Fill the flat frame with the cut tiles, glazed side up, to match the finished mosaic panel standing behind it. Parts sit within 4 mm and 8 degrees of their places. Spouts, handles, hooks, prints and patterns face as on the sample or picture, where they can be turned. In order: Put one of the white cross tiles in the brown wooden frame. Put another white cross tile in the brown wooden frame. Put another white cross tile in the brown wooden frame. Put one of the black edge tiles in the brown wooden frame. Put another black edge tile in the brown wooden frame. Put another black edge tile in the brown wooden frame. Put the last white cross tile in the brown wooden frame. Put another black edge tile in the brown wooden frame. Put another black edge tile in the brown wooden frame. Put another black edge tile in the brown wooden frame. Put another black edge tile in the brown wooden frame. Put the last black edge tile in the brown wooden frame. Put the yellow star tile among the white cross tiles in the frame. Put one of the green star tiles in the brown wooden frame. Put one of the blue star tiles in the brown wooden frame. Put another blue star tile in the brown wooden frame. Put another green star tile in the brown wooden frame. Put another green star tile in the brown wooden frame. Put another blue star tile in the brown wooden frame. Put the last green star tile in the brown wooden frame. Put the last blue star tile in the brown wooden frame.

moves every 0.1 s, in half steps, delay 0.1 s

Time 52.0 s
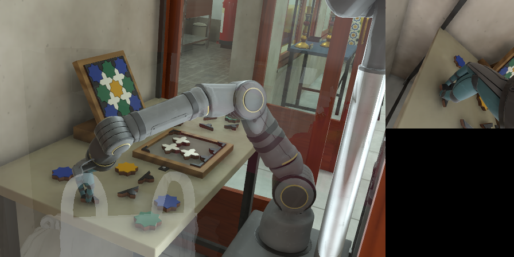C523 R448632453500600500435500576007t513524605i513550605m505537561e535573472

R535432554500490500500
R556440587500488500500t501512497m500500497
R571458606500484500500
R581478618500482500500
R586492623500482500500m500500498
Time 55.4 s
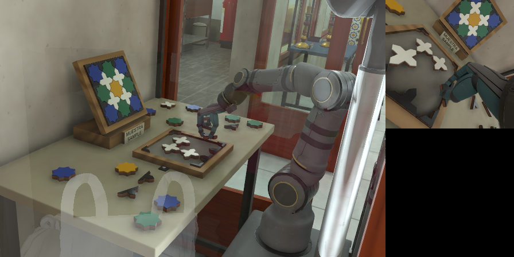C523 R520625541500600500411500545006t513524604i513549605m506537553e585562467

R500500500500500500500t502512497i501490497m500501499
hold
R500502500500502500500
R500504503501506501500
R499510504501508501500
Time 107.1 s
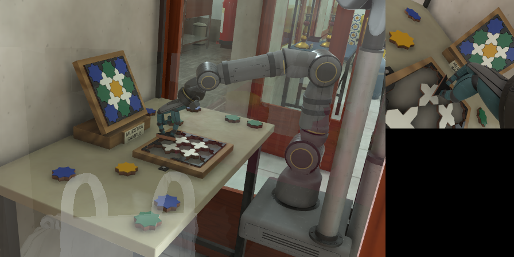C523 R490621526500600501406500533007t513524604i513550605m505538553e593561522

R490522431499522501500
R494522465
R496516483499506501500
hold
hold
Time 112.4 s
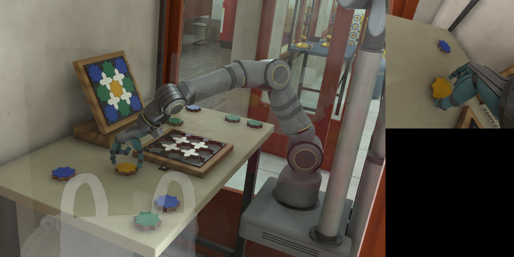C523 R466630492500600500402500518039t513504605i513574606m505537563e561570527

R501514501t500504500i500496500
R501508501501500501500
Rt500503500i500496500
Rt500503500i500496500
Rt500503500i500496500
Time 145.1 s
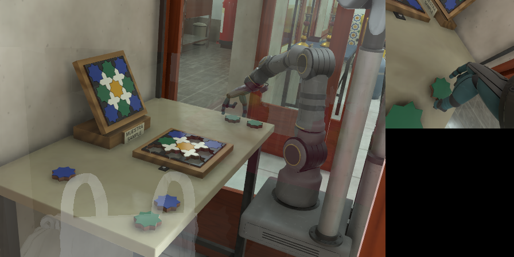C523 R548629608500600500401500516044t513501604i513578605m505537562e593561533

R499510501500502500500t500505500i500495500
R499520501
R499524501i500495500
R500520500t500504500i500495500
Rt500504500i500495500
Rt500504500i500495500
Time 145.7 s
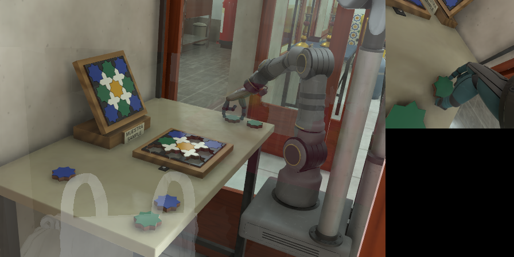C523 R548632608500600500401500517035t513506604i513571605m505537562e592561534

Rt500504500i500495500
Rt500504500i500498500
Rt500503500i500497500
R499498501t500507500i500493500m500500498
R497484500t501508500i501492499m500500497
R494464497t501509499i501491499
R481444480i501491499m500500497
R463432458500498500500t500509499m500500497
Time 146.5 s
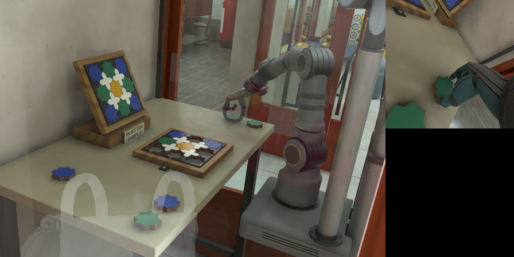C523 R548630607500600500401500517030t513509605i513567605m505537560e592561534

R442442427500496500500
R427458405
R421480391500496500500m500500497
R419490384500496500500
R422496381500494500500e526506445
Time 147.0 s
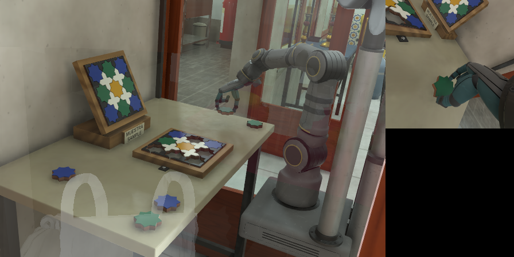C523 R538620594500600500401500515030t513510604i513567605m505537557e598561524

R424498379500494500500m500500498
R428500377499494501500
R433500375499494501500
R435502372
R438502372500494500500
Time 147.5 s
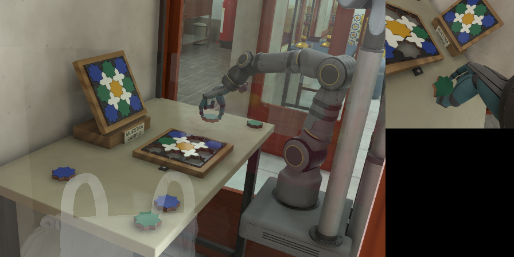C523 R523620570500600500401500512030t513510604i513567605m505537553e603562514

R444506375
R451510382500494500500
R464516407
R476522437
R487520467
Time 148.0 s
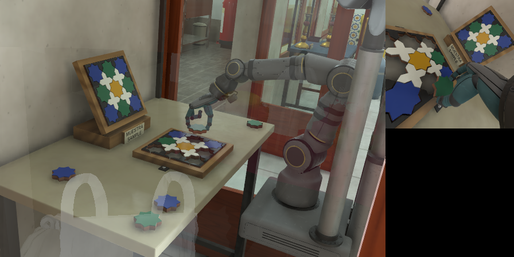C523 R513621546500600501400500508030t513510604i513567605m505537553e607564509

R492514485
R497508494
hold
hold
hold
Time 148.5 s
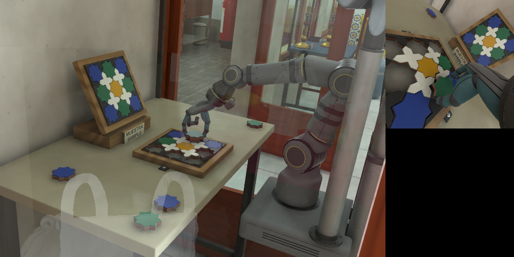C523 R511624542500600501400500508030t513510604i513567605m505537553e607564509

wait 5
R500502503
R502506504497500500500
R503512503
R501514501
R500512500
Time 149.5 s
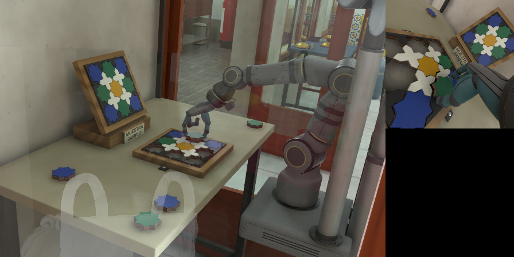C523 R512626542500600499400500508030t513510604i513567605m505537553e607564509

R499508501
hold
hold
hold
Rt500504500i500496500
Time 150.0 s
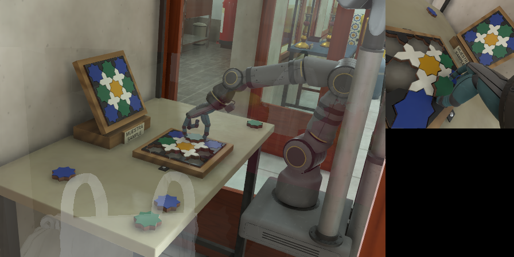C523 R512627542500600499400500508030t513510604i513567605m505537553e607564509

Rt501500500i500499500
Rt500499500i500501500
Rt500498500i500502500
Rt500498500i500503500
Rt500497500i500503500
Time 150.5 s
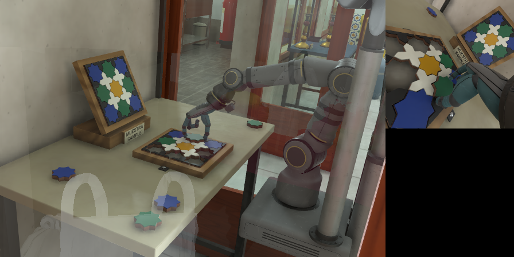C523 R512627542500600499400500508032t513507604i513568605m505537553e607564509

R499498501t500492500i500511500m500499503
R500494503t500494500i500512500m500500505
R499480504i500510499m500500506
R501468514t500499500i500502500m500500505
R505466548500502500500i500498500m500500504
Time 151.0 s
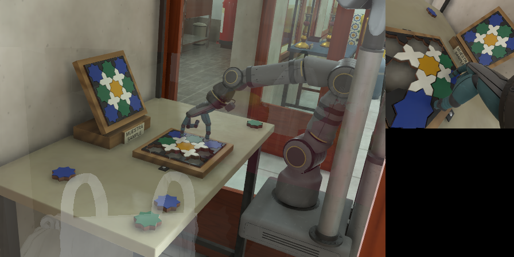C523 R512625542500600499400500508045t513501604i513580605m505537558e607564509

R515474587500504500500m500500503
R536486617i500498500e480492519
R558494629501506499500
R579496624
R594498617501506499500
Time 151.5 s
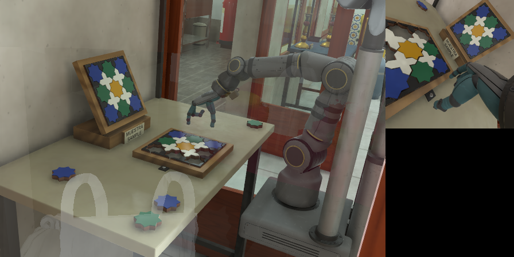C523 R517621560500600499401500510044t513501604i513578605m505537562e604563512

R606500606500506500500
R614500600500506500500
R620500591500506500500
R622500588501506499500
R627502584501506499500
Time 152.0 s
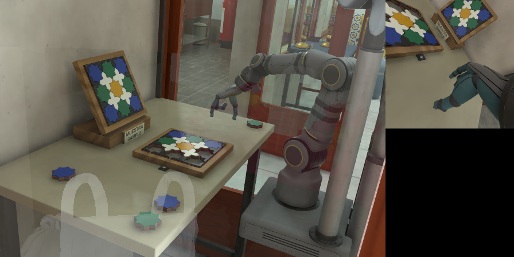C523 R538621580499600499401499514044t513501604i513578605m505537562e605562513

R628504580501506499500
R628512574501506499500
R619522566501506499500
R590532550
R556538530
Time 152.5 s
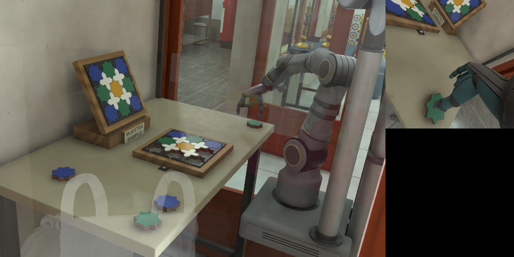C523 R563623595499600500402499518044t513501604i513578605m505537562e603562517

R526532516
R512524508
R504514504499502499500
hold
hold
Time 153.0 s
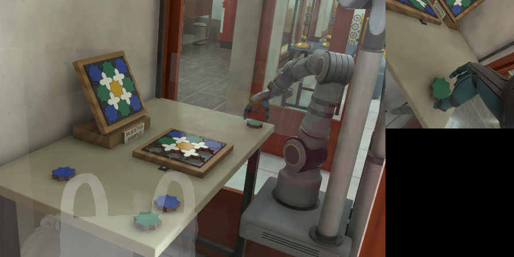C523 R568628598500600500402500519044t513501604i513578605m505537562e602561521

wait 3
R497510500t500505500i500495500
R497518500
R497522500i500495500
R499518501t500504500i500495500
R499512501i500495500
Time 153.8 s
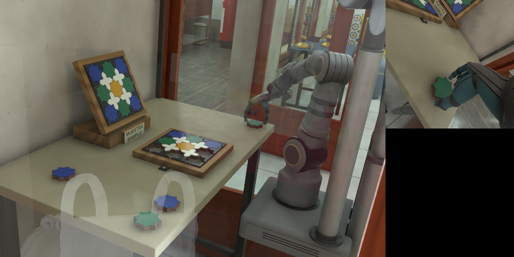C523 R568631598500600500402500519037t513505604i513573605m505537562e601561522

Rt500504500i500495500
Rt500503500i500495500
Rt500504500i500495500
Rt500501500i500498500
R499496501t500506500i500495500m500500499
R499480501t501508499i501492499m500500497
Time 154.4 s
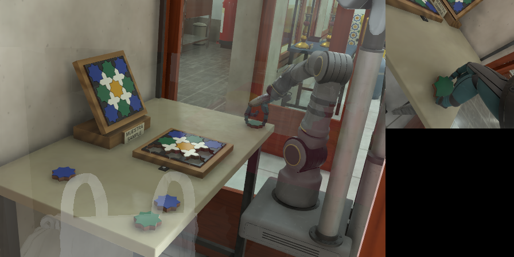C523 R568632598500600500402500519031t513508605i513567605m505537562e601561522

R494460497500496500500
R471440481500486500500t501509499i501491499m500500497
R440432461500474500500m500500497
R411444437500462500500t500509500
R393464421500454500500m500500497
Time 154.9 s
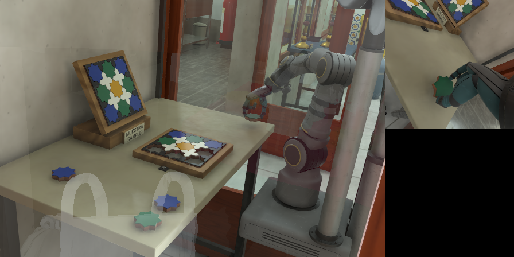C523 R563623595500600500401500511030t513509604i513566605m505537558e602561520

R387482407500450500500
R387494398500450500500e502502489
R391498391500450500500m500500498
R396500385499454501500
R405500379499454501500
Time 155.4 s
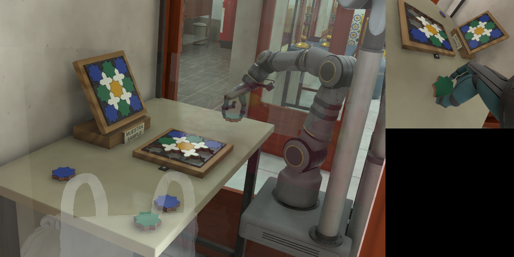C523 R542620576501600501402501479030t513509605i513566605m506537555e604562517

R411500375499458501500m500501498
R420500369499460501500
R429500364499462501500
R440500358499464501500
R450500356499466501500
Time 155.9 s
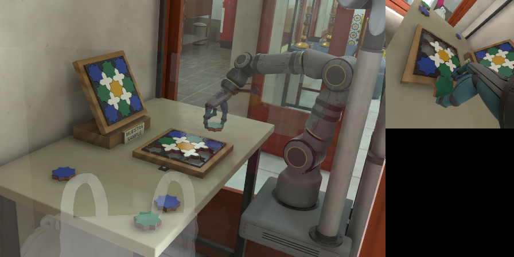C523 R526620550500600501412500452030t513509605i513566605m506538552e606562516

R459504356499468501500
R469508363500472500500
R481516390500478500500
R490522425
R496520461497492500500
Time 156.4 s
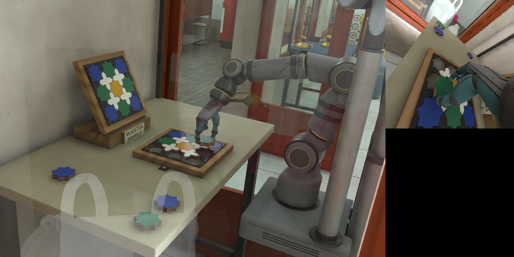C523 R519622524500600501423501436030t513509605i513566605m506538552e609563515

R498516479
hold
hold
hold
hold
R499504501
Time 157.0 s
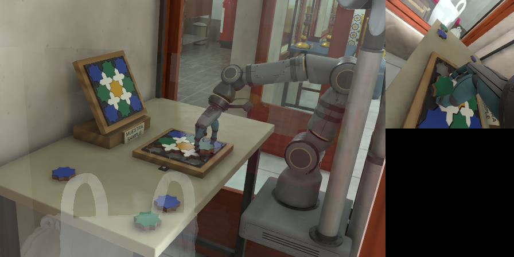C523 R519624520500600500425500434030t513509605i513566605m506538552e609563515

R499508501
R499512501
R500512503
R500510503
hold
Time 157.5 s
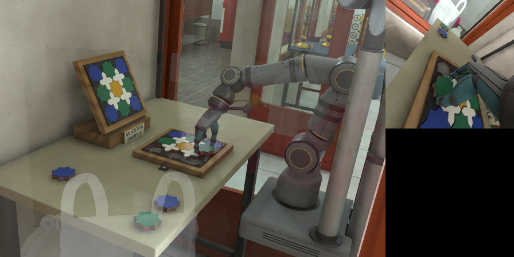C523 R519626520500600500425500434030t513509605i513566605m506538552e609563515

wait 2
R499500501500498500500t500507499i500493499
Rt500502500i500498500
Rt500499500i500501500
Rt500499500i500502500
Rt500498500i500502500
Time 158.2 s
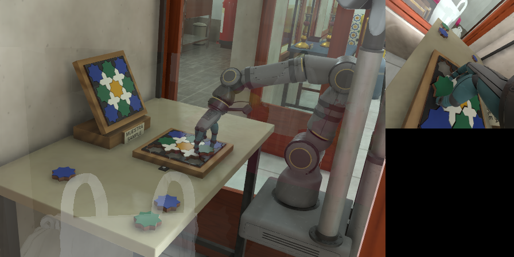C523 R519627520500600500425500434031t513508605i513567605m506538552e608563516

Rt500498500i500503500
R500498500t500495500i500507500m500500502
R500492500t500494500i500511500m500499505
R496480499i500508500m500498506
R488468492500502500500i500503500m500499506
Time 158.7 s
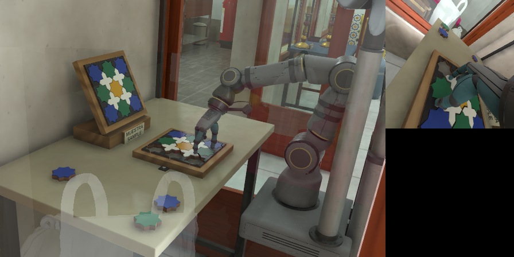C523 R519627520500600500425500434040t513504605i512574605m506537554e608563515

R462468468m500500505
R435474438500504500500
R413486409500506500500m500500502
R406494389500510500500
R411498375500512500500m500500501
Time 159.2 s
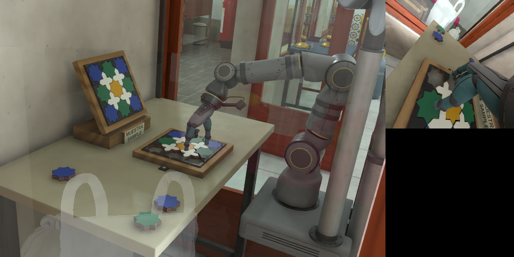C523 R511622512500600500424501435044t513501605i512578605m506536561e604562517

R421498364499514501500
R436498357499516501500
R452498352499518501500
R467500347499520501500
R481502344499522504500
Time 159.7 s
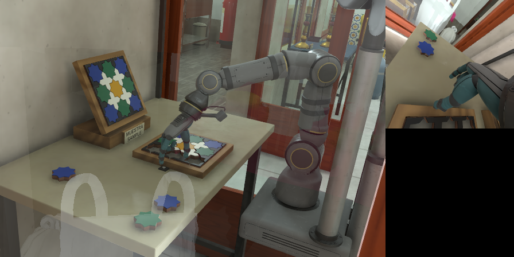C523 R496621487501600501418502442044t513501605i512578605m505536562e591561521

R494508347499524504500
R504518357497524503500
R507530392497520503500
R507538430
R506532467499508501500
